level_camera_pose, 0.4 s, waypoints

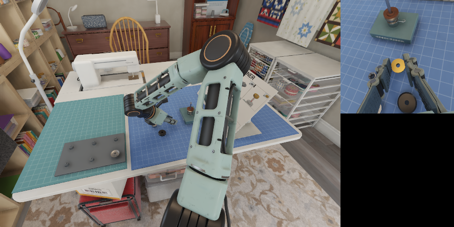R 7 558 582, 51 72 47, 69 -1 -73, 27. Base. Camera 615, 0 66 75, 100 0 0
R502640396551572547569499427027 B500500500

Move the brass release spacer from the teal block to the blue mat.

R501647395550572547569500428022
